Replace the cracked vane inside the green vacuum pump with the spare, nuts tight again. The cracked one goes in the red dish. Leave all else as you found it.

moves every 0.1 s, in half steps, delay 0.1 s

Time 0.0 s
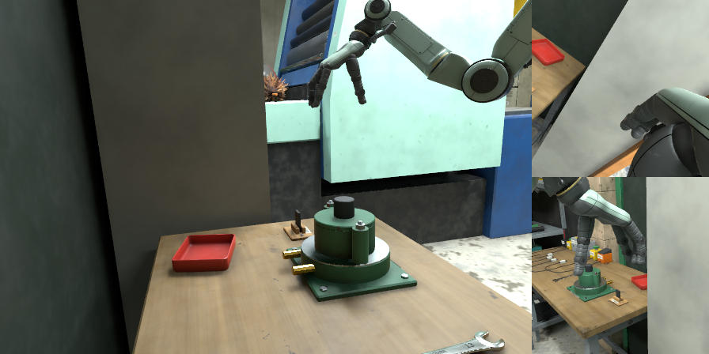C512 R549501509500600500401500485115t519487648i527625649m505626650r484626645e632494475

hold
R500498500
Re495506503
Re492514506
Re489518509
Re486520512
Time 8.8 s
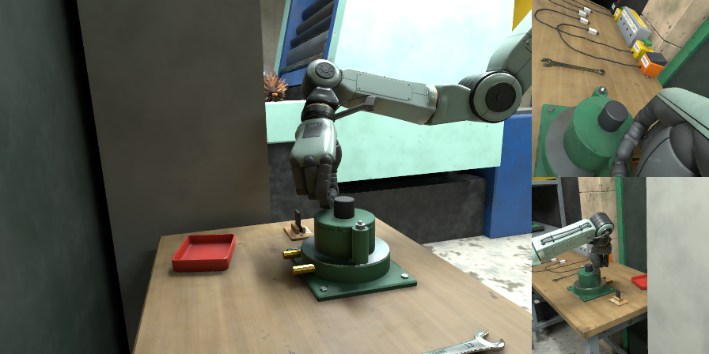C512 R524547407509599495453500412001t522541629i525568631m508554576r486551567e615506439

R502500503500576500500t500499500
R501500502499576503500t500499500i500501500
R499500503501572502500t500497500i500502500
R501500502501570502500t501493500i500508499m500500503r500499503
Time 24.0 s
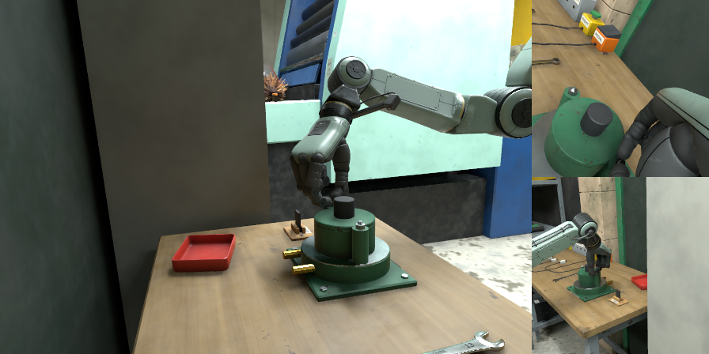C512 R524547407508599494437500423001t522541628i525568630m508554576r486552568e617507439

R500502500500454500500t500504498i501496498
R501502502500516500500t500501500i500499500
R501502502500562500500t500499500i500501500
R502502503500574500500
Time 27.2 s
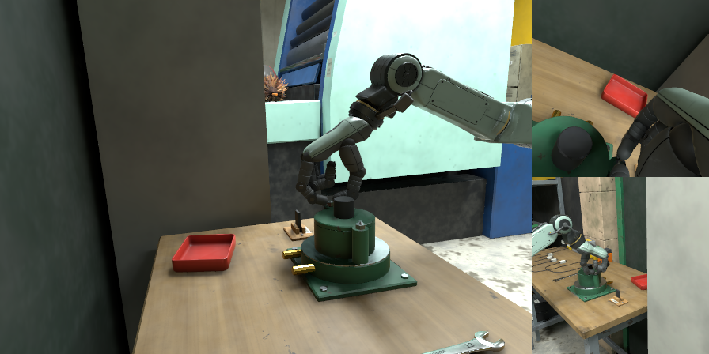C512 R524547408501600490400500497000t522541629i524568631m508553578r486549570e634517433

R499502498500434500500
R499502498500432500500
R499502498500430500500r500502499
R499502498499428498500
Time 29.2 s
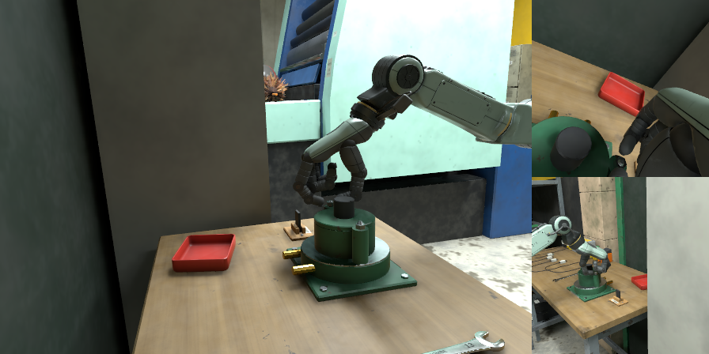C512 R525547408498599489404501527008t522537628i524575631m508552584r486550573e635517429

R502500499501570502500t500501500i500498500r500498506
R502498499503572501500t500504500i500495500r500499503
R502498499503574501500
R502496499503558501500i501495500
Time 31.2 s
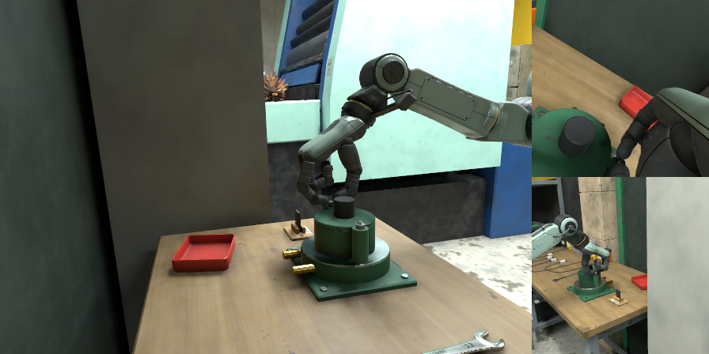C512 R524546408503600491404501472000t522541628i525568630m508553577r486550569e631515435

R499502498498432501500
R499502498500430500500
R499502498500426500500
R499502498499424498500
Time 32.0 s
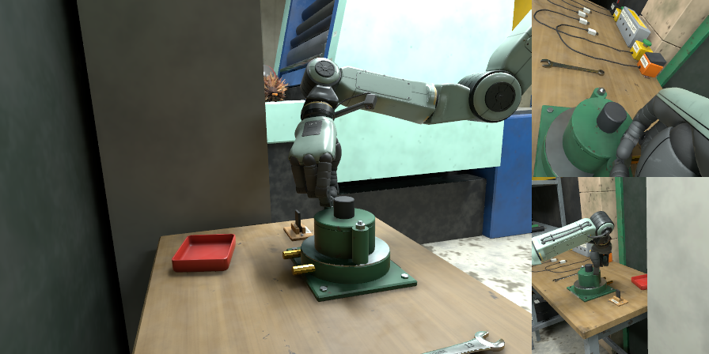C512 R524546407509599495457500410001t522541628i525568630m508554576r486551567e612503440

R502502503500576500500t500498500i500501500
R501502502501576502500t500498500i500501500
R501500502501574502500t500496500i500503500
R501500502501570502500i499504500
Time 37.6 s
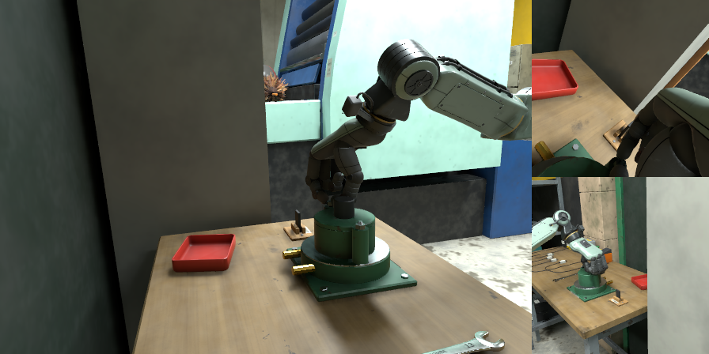C512 R525546408491599494447500585003t523538629i525568631m508553589r487548580e627511420

R502500499500494500500t501508497i501495497m500499496r500500496
R499500498500468500500i501494497
R498500501500440500500t501507497i502493496m500500496r500500496
R498500501500428500500m500500496r500500497
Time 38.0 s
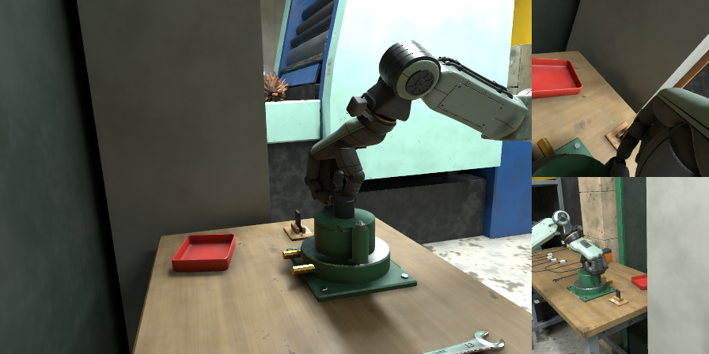C512 R525546408493599493433500574000t522541628i524568631m508552586r487548576e631514423

R497500499500430500500m500500496r500500497
R497500499498432501500m500500496r500501497
R497500499499432503500
R497500499501432502500i500492496m500500496r500501497
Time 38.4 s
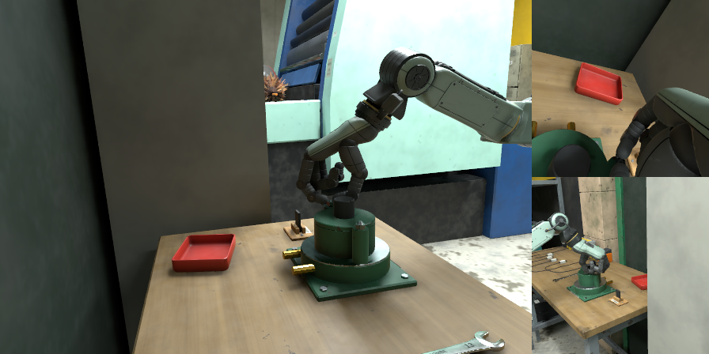C512 R525546408497599490407501536000t523541628i526568631m508552581r487548573e635516429

R497500499500434500500
R497500499498434501500m500501497r500501497
R499500498498434501500
R499500498500434500500
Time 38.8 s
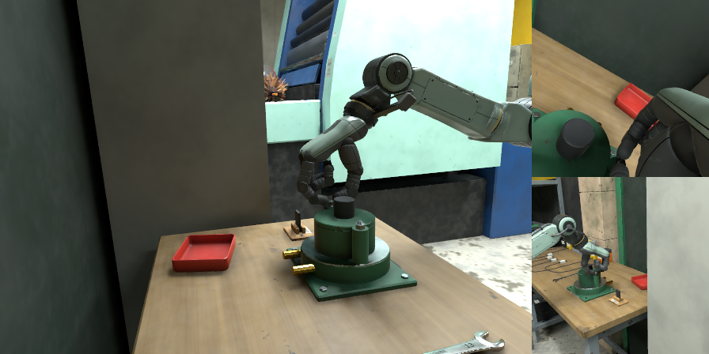C512 R524546408502599490402500478000t523541628i524568631m508553577r486550569e632516435

R499502498500432500500m500501499r500502499
R499502498500430500500
R499500498499428498500
R499502498501426497500
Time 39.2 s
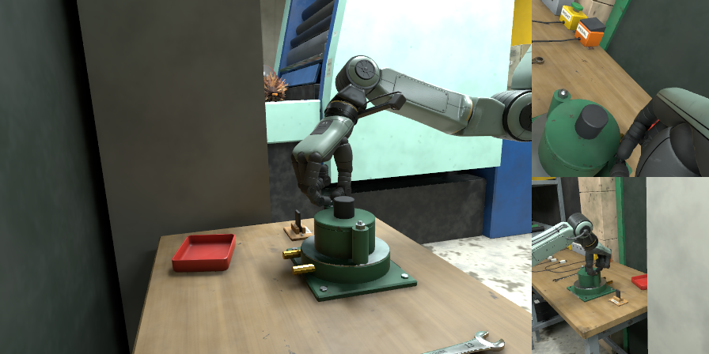C512 R524546407507600492427500432001t522541628i524568631m508554576r486552568e620509439

R501502497500424500500
Rt500504499i501496498
R501500502500522500500t500501500i500500501
R501500502502564499500t500499500i500501500
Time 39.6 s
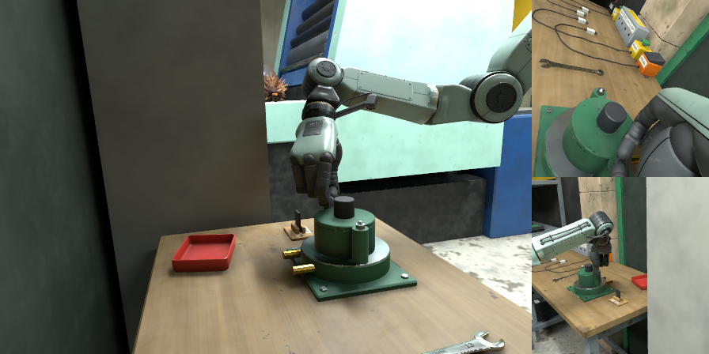C512 R524546407509599495457500409001t523541628i525568631m508554576r486552568e614505439

R502502503500576500500
R502502503500576500500t500498500i500501499
R501502502501574502500t500498500i500501500
R501502502501570502500t500496500i499504500
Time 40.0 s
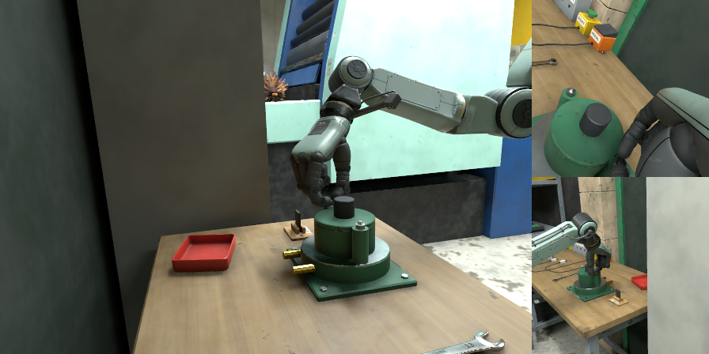C512 R524546408507599491420500440003t522540628i524570631m508554576r486552568e625512438

R501500502501568502500i499505500
R501498502501568502500
R503498501501568502500t500501500i500503500m500499506r500498505
R503498501501568502500i500501500m500498509r500499506
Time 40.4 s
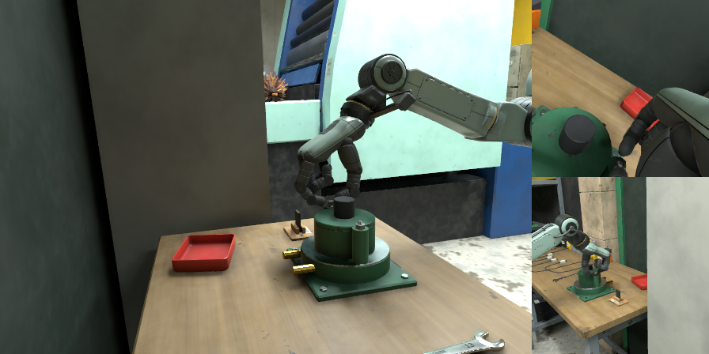C512 R524547408501599489400500495009t522536628i524574631m508554576r486552568e635517433

R503500501502568499500m500498509r500499506
R502500499502568499500m499500507r500499506
R500500500501570502500i500499500m499501506r500498507
R502500499503572501500t500503501i500496500r500498505
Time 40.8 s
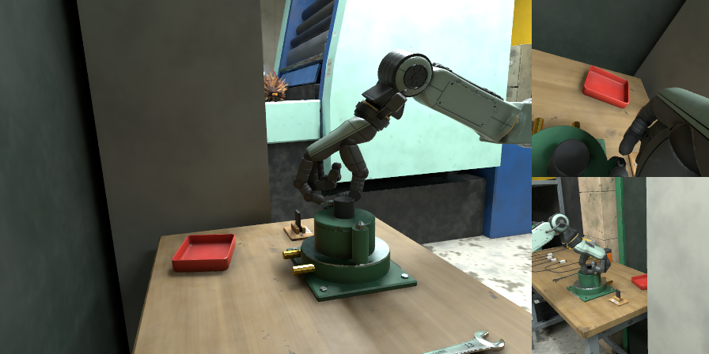C512 R525547408496599490411501546007t522537628i524575631m508552587r487550576e634516427

R502498499502574499500t500504501i501495500m500500502
R502498499502568499500t500504500i501495500
R502498499503540501500t500498500i501495500
Ri500495500
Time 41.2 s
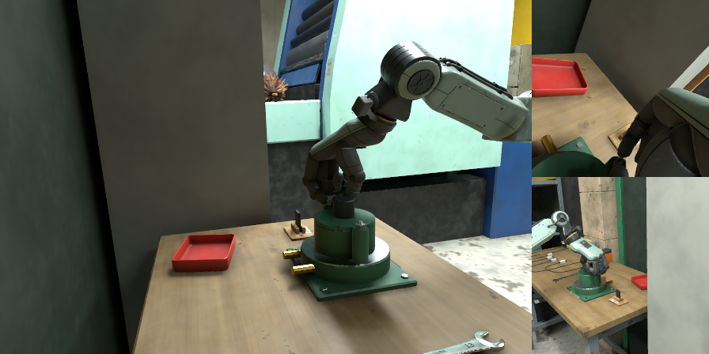C512 R525547408491599493442500581003t522540629i524571631m508552590r487548580e628512421

R498498501500502500500t500500499i500499499
Rt500504498i500497498m500500498r500500498
Rt501507497i501495496m500500496r500500496
Rt501507498i501495498
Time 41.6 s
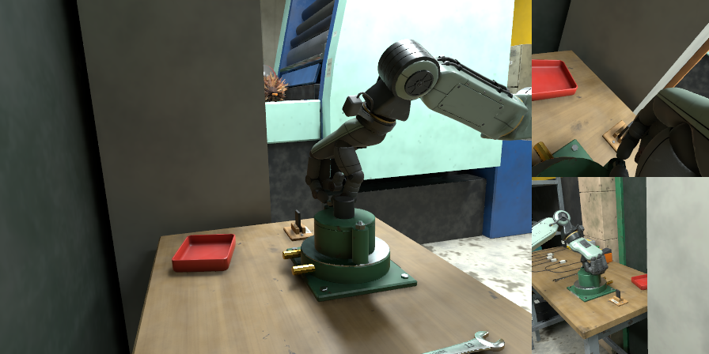C512 R525546408491599494447500585002t522539628i525568630m508552589r487548579e627511420

Rt501505499i501496499m500500496r500500496
R500500500500480500500i501496498m500500496r500500497
R498502501500448500500t501506498i501495497m500500496r500500497
R498502501500430500500t501507498i501493497m500500496r500501497
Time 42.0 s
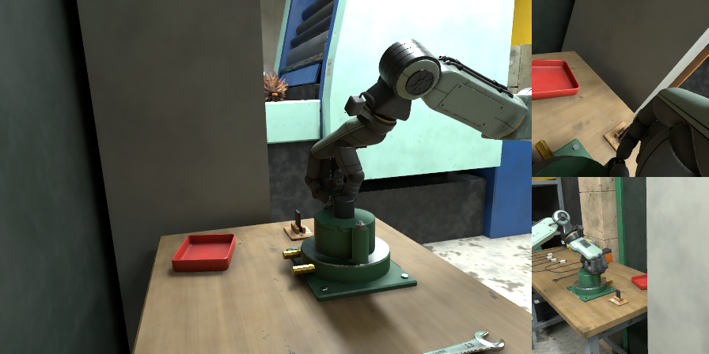C512 R525546408491599494442500581000t522541628i525568631m508552584r487548574e628512421

R498502501500428500500
R497502499500430500500t500508497i501492496m500500496r500501497
R497502499500430500500
R497502499500430500500m500501497r500501497
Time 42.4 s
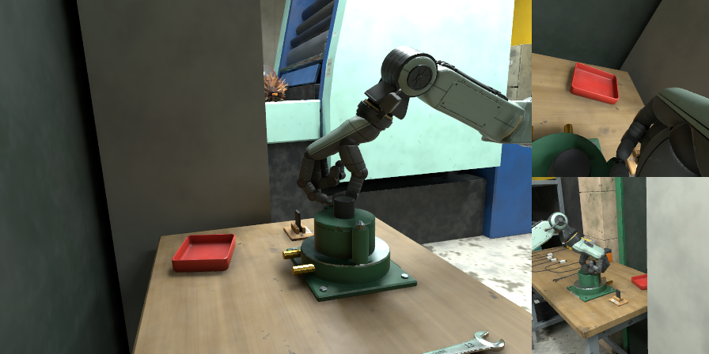C512 R525546408497599490406500534000t522541629i525568631m508552579r487550570e635517429

R498502501498432501500
R498502501498432501500
R497504499500432500500m500501499r500501499
R499502498500434500500
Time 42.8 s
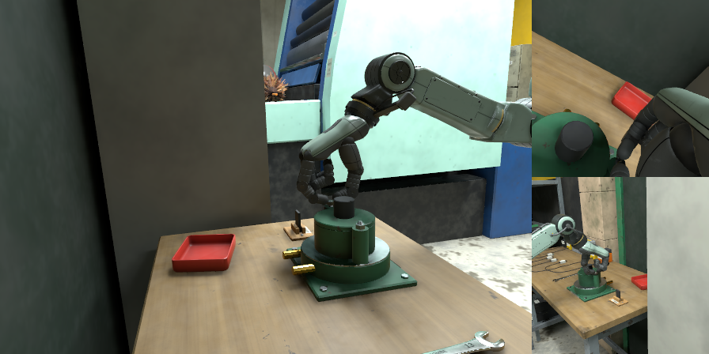C512 R524546408501599490401500488000t522541629i524568631m508553577r487550568e634516434

R499502498500432500500
R499504498500430500500
R499504498499428498500
R499502498499424498500
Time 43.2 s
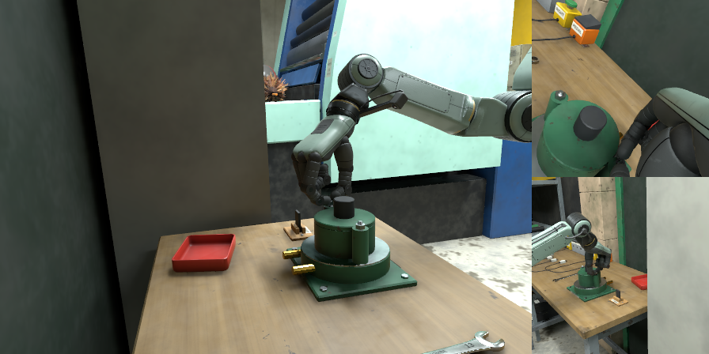C512 R524546407506600493424500435001t522541629i524568631m508554576r486551568e621510438

R499504498499422498500
R499502498500446500500t501505498i501495498
R500502500500506500500t500501500i500499500
R499502503500558500500t499500500i500501500
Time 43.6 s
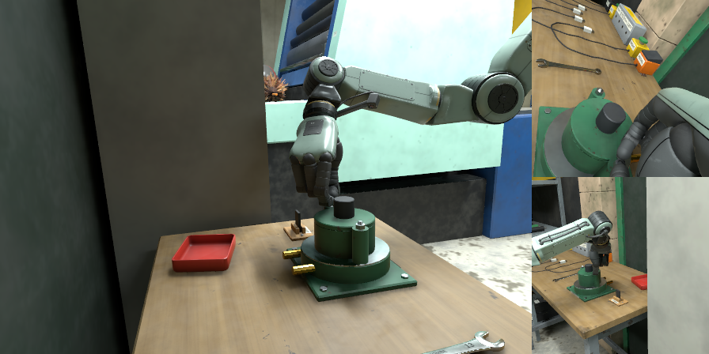C512 R524546407509600496459500409001t522541629i525568631m508554576r486551568e613504439

R502504503500574500500t500499500
R502504503500576500500i500502500
R501502502500574500500t501498500
R501500502500572500500t500495500i499504500
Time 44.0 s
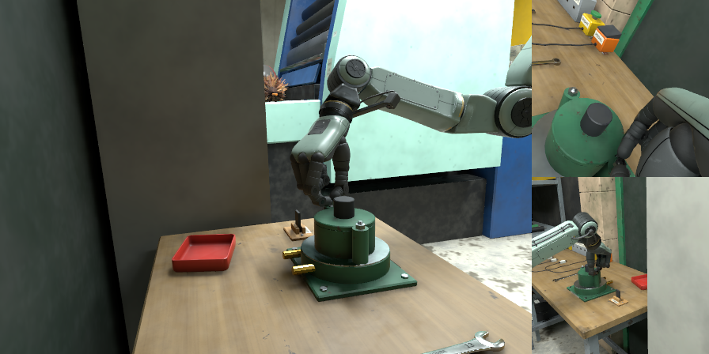C512 R524546408507599492422500438003t522540629i524570631m508554576r486551568e624512438

R501500502500570500500t500494500i499507499m500499505r500498505
R501500502501568502500t500497500m500498509r500499506
R503500501501568502500t500501500i500502500m500498509r500499508
R503500501501568502500m500500507r500499507
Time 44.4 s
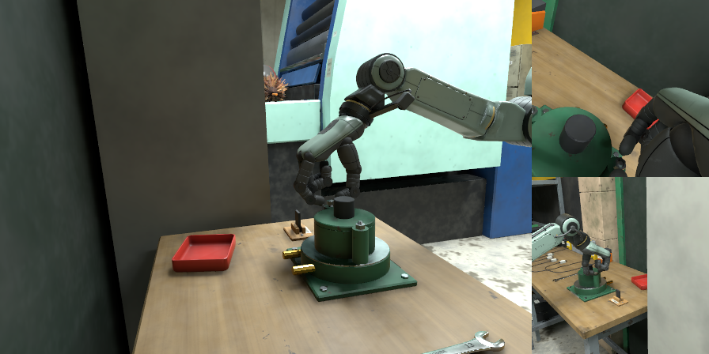C512 R524546408502599489401501486010t522535629i524576630m508553581r487550572e633516434

R501498502501568502500t500502500m500500505
R502498499500570500500m500500503r500499503
R502500499502570499500m500500502
R502500499503572501500t500502500i500496500r500500501
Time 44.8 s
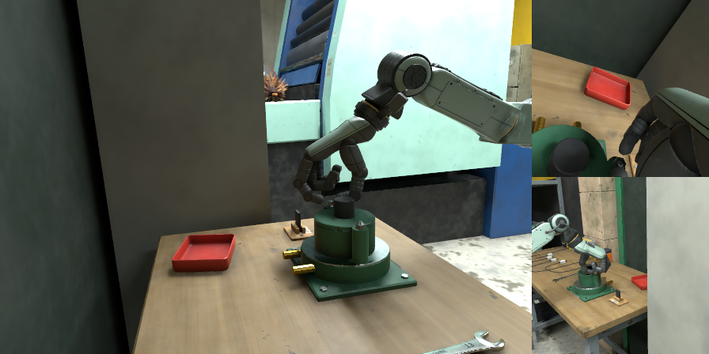C512 R525546408496599489407501537008t522537629i524576631m508552588r487549578e635517429

R502498499501574502500t500504500i500495500r500500501
R502498499502572499500i500495500
R500498500502548499500t500503500i501495500
Rt501498500i501495500
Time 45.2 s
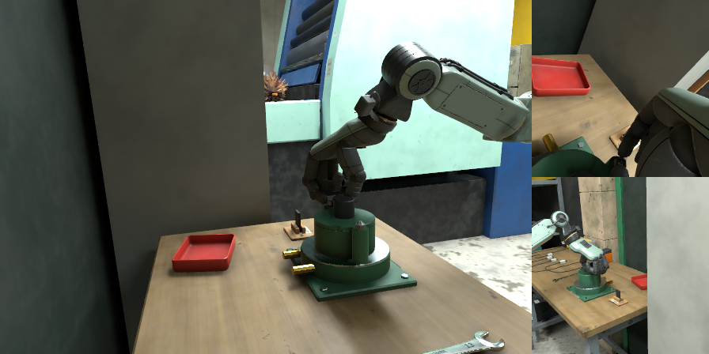C512 R525546408491599494444500583002t522540629i524571631m508552589r487548580e627511420

Ri501495500
Rt500502498i500498498r500500499
R502500499500496500500t500506498i500496497m500500497r500500497
R499500498500472500500t501508497i501495496m500500496r500500496
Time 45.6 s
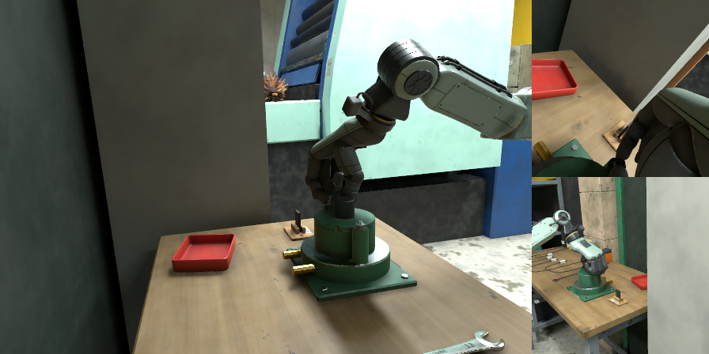C512 R525546408491599494446500584001t522539628i525567631m508552589r487548579e627511420

R498500501500442500500
R498500501500428500500t501507497i501493496m500500496r500500497
R498500501500428500500m500500496r500500497
R497500499498430501500m500500496r500500497
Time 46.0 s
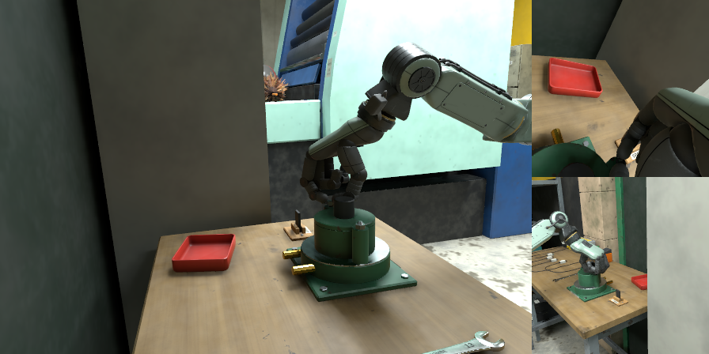C512 R525546408494600492420500560000t523541628i525568630m508552585r487548575e633515425

R497500499498430501500m500500496r500501497
R497500499498432501500m500500496r500501497
R497500499498434501500
R499500498501434502500m500501497r500501497
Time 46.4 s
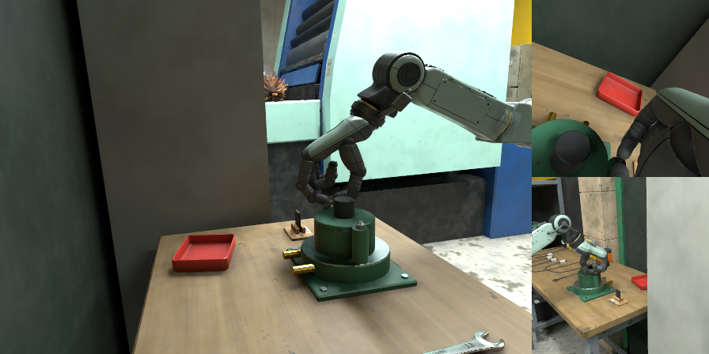C512 R524546408499599490401501510000t522541628i525568630m508553579r487549571e635517431

R499500498501434502500
R499500498500432500500
R499500498499432498500m500501499r500501498
R499500498499430498500
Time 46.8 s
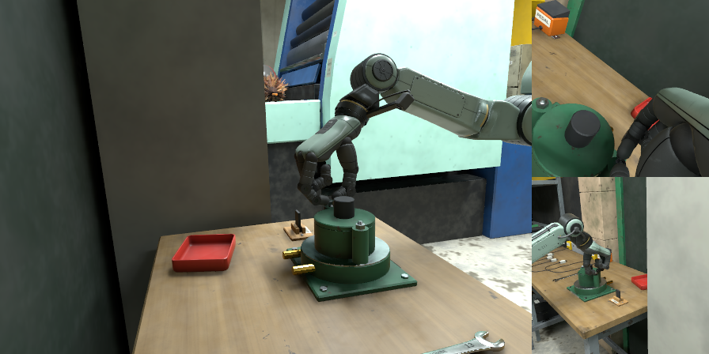C512 R524546408505600491411500454001t522541628i524568630m508554576r487550569e627513437

R499500498500428500500
R499500498500424500500
R501500497500422500500i501493497r500501500
R500500500500464500500t500503499i500497499
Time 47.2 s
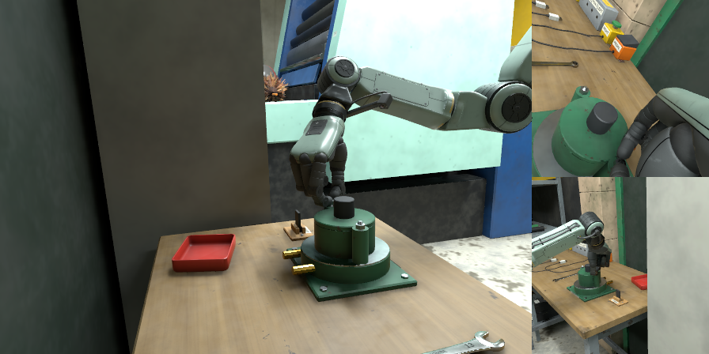C512 R524546407509599495451500413001t522541628i524568630m508554576r487551567e612503439

R501500502500530500500t501500500i500500499r500499500
R502500503500570500500t500499500i500501500r500499500
R502502503500578500500i500501500
R499502503500576500500t500498500i500501500
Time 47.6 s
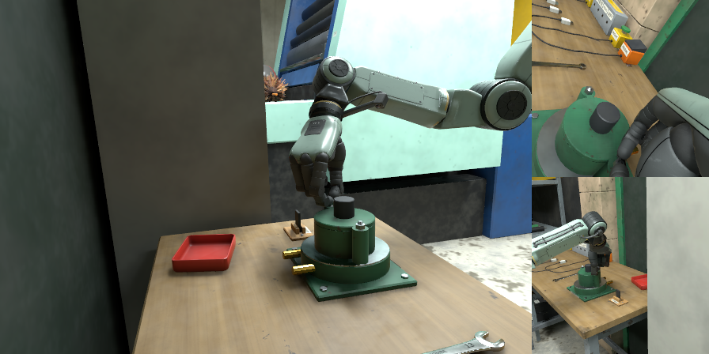C512 R524546407508599493432500426002t523540628i524569631m508554576r487551567e622510438

R501502502501572502500t500498500i500502500
R501500502501570502500t500495500i499504500
R503498501499568503500t500496500i499504500
R503498501501568502500t500498500i499504500m500499503r500499502
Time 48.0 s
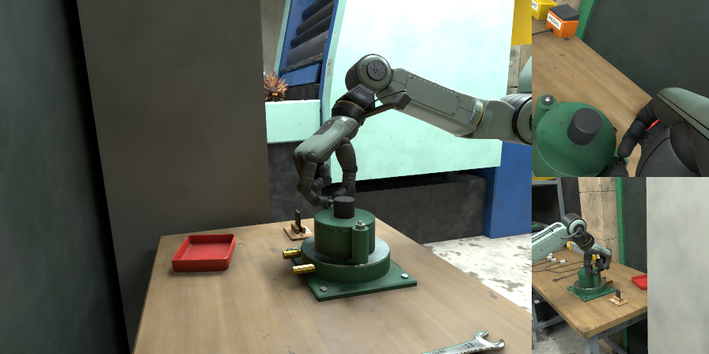C512 R524546408505599490406501466006t522538628i524571631m508554576r487551567e630515436

R501500502501568502500t500501500i500502500m500498508r500499506
R501498502501568502500t500502500m500498509r500499506
R503500501503568501500m500499508r500499507
R503498501503570501500m500500506r500499506
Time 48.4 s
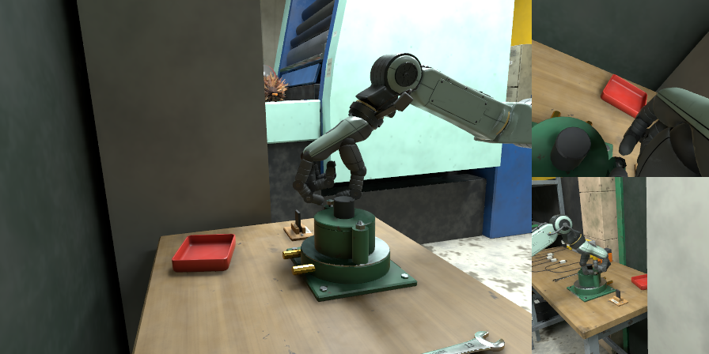C512 R525546408498599489403501523008t522537628i524575631m508552584r487550573e636517429

R502498499501570502500i500498500m500501505r500499506
R502498499501572502500t500504500i500495500
R502498499502574499500
R502498499502564499500i501495500
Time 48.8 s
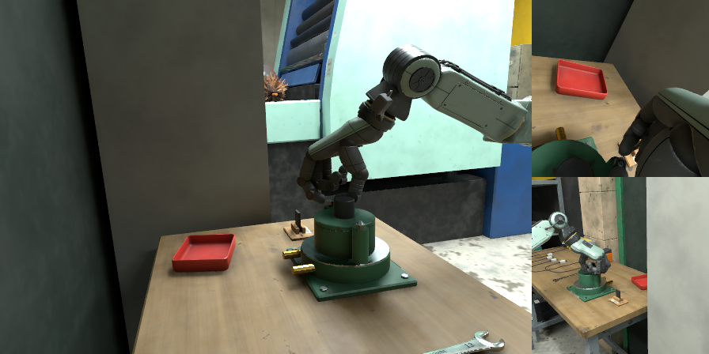C512 R525546408492599492429500570004t522539628i524572631m508553590r487548579e630513422

R502498499503534501500t500498500i501495500
R500498500502510499500i501495500
R500498500500502500500t500500499i500499499
R500500500t500504498i500497497m500500497r500500498
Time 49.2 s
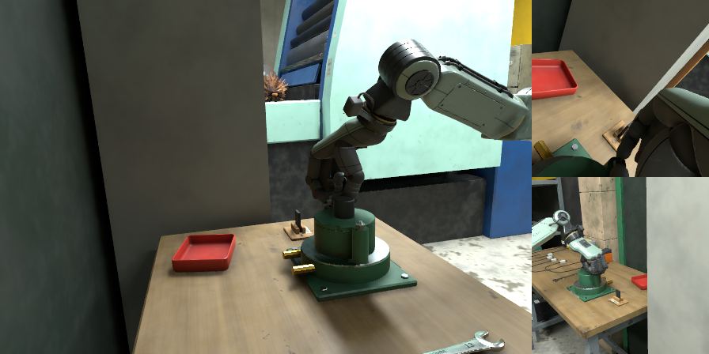C512 R525546408491599494447500585003t522538628i525568631m508553590r487548580e627511420

Rt501507498i501495496m500499496r500500496
Ri501496498
R500500500500498500500t501506498i501494497m500500496r500500496
R499502498500474500500t501507498i501493497m500500496r500500497
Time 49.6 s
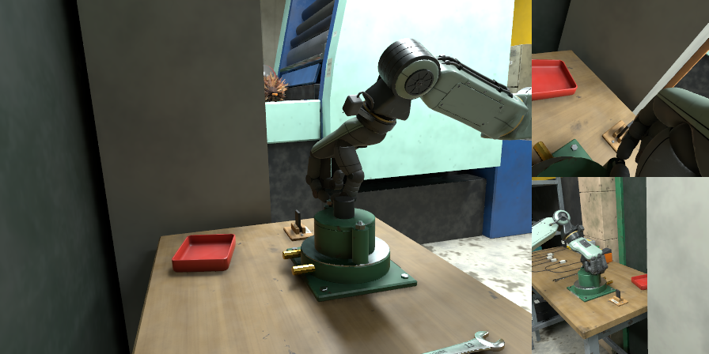C512 R525546408491599495447500585000t522540628i525568630m508552586r487548576e627511420

R497502499500444500500m500500496r500500497
R497502499500428500500m500500496r500501497
R497502499500426500500
R497502499500428500500m500500496r500501497
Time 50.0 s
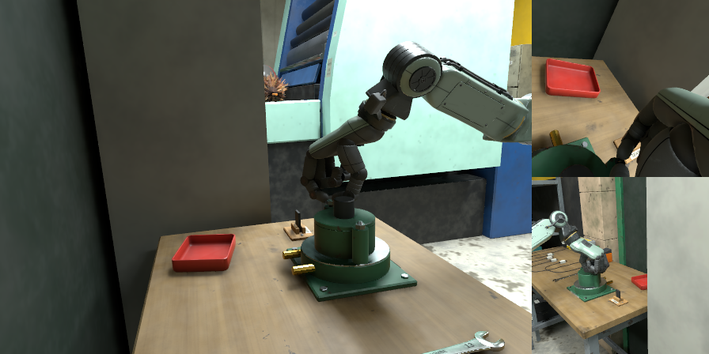C512 R525546408494599492421500561000t522541628i524568631m508552582r487549572e633515425

R497502499500430500500
R497502499500432500500m500501497r500501497
R499502498498432501500
R499502498498432501500
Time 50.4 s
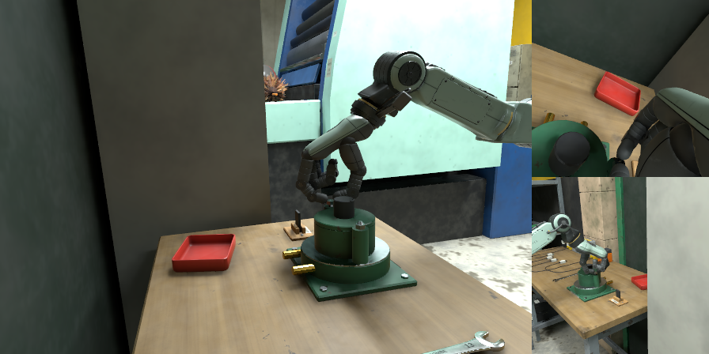C512 R524546408500600490400500505000t522541628i524568631m508553577r487550569e635517433

R499502498500434500500m500501499r500501499
R499502498500434500500
R499504498500432500500
R499504498500430500500
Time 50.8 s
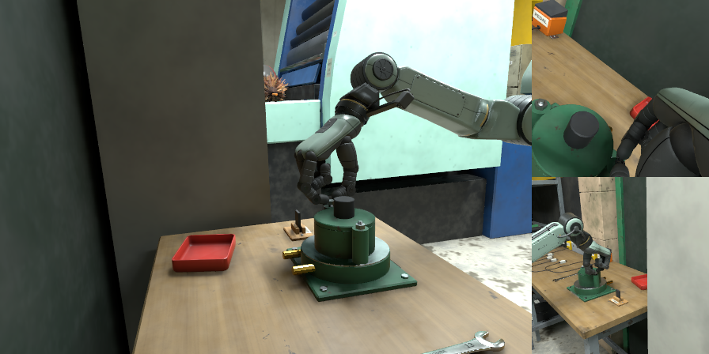C512 R524546408504600491411500455001t522541628i524568631m508554576r487551567e627513437

R499502498499428498500
R501504497499424498500
R501504497499422498500
Rt501504498i501496498
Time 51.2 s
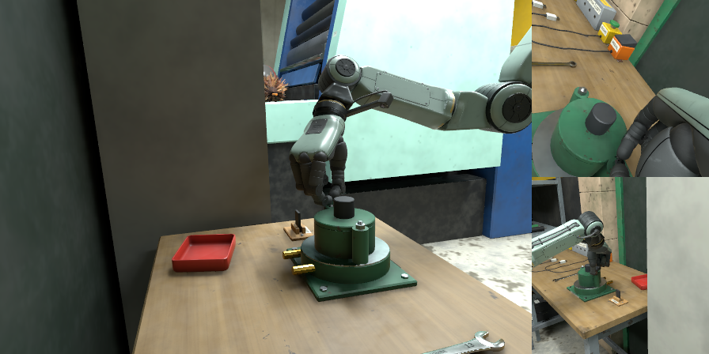C512 R524546407508600494443500418001t522541628i524568631m508554576r487551567e617507439

R501502502500522500500t501500500i500500501
R502502503500568500500t500499500i500501500
R502504503500578500500
R502504503500576500500t500498500i500501499
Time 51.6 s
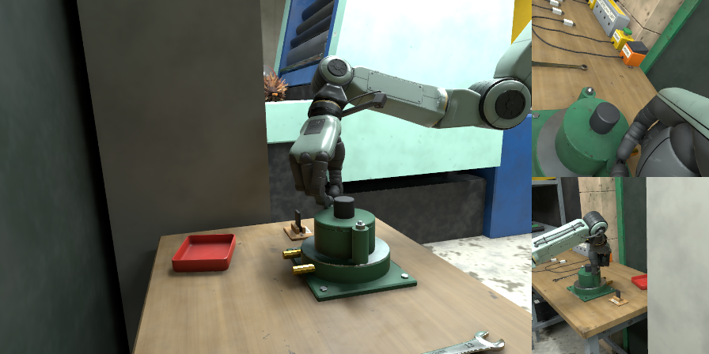C512 R524546407508599494439500421002t523540628i525568631m508554576r487551567e618508439

R501504502500574500500t500498500i500501500
R501502502501572502500t500495500i499505500m500500501r500500501
R501502502501568502500t500495501i499508500m500499506r500498506
R501500502501566502500t500497501m500500507r500499506
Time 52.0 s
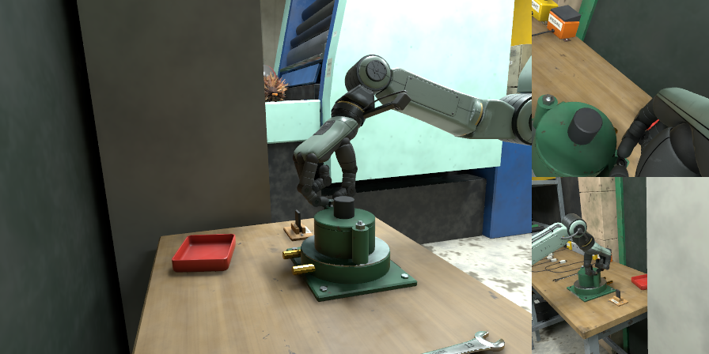C512 R524547408504599490406500465006t523538628i524571631m508554576r487551568e631515436

R501500502501568502500t500501500i500502500m500500507r500499506
R501500502501568502500m500500507r500499506
R503502501500568500500t500502500m500499506r500499506
R503502501502568499500r500499504
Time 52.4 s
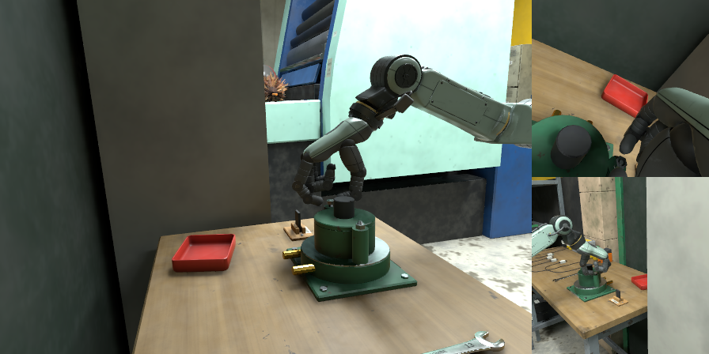C512 R524547408498599489401500516010t522536629i524576631m508554585r487549575e636517431

R502502499503568501500t500499500i500499500m500499502
R502500499503570501500t500503500i500496500
R502498499502574499500t500499500i500495500
R501498497500568500500i501495500
